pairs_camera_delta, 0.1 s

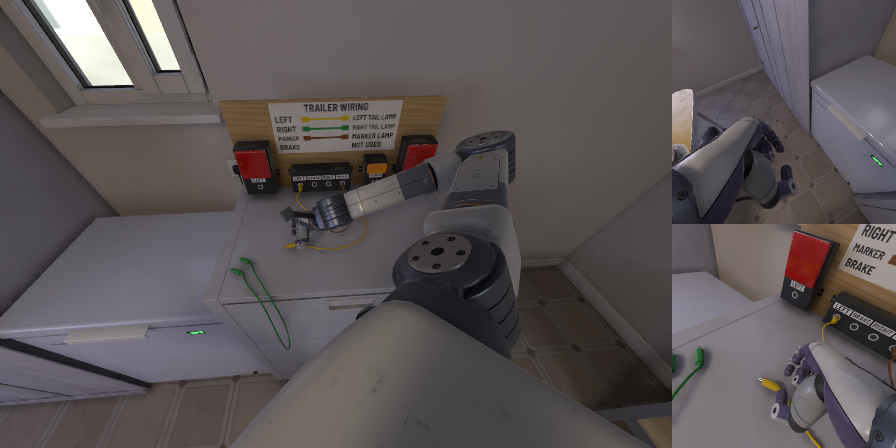R -123 49 677, -35 75 56, -38 -66 64, 10, tips 17 29 106, 18 65 107, 6 43 74, -10 41 66, -21 39 60. L -548 333 194, 14 38 92, 99 -8 -12, 10, tips 17 -29 107, 17 -65 108, 7 -44 74, -10 -40 66, -21 -39 60. Base. Head -53 46. Camera 545, 0 -70 -72

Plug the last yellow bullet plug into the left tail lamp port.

R: position x=-12 y=+14 z=+7 rotation rx=+0.0 ry=+2.1 rz=+2.1 grip=-1 thumb thumb_x=+0 thumb_y=+0 thumb_z=+0 index index_x=+0 index_y=+0 index_z=+0 middle middle_x=+0 middle_y=+0 middle_z=+0 ring ring_x=+0 ring_y=+0 ring_z=+0 little little_x=+0 little_y=+0 little_z=+0 | L: position x=-1 y=+0 z=+1 thumb thumb_x=-1 thumb_y=+0 thumb_z=+0 index index_x=+0 index_y=+0 index_z=+0 middle middle_x=+0 middle_y=+0 middle_z=+0 ring ring_x=+0 ring_y=+0 ring_z=+0 little little_x=+0 little_y=+0 little_z=+0 | base forward=+0 left=+0 turn_left=+0.0
